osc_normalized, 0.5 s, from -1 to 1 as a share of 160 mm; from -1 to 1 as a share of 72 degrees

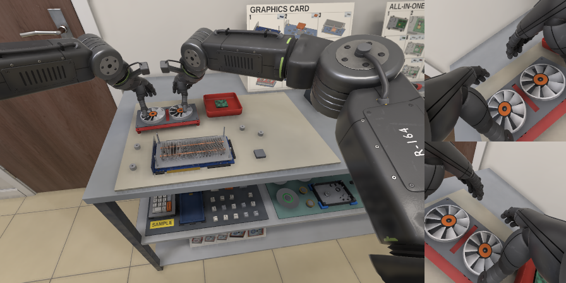R 645 21 62, -13 20 -97, 97 21 -8, 81, tips 13 -27 93, 18 105 93, 3 105 95, -11 105 93, -24 99 77. L 637 111 63, -9 -22 -97, -99 6 8, 81, tips 13 27 93, 18 -105 94, 3 -106 95, -11 -106 92, -24 -100 75. Base. Camera 135 -11 386, 70 -10 -71, -14 -99 0

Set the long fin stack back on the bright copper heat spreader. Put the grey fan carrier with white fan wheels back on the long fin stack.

[-0.008, 0.004, -0.151, 0.000, 0.000, 0.000, -1.00, 0.001, -0.007, -0.004, 0.000, -0.008, 0.003, 0.000, 0.003, -0.002, 0.000, -0.009, 0.007, -0.001, -0.021, 0.021, 0.002, 0.006, -0.149, 0.000, 0.000, 0.000, -1.00, 0.000, 0.010, -0.012, -0.001, 0.019, 0.006, 0.001, 0.003, -0.001, 0.000, 0.012, 0.010, -0.001, -0.002, 0.001, 0.000, 0.000, 0.000]
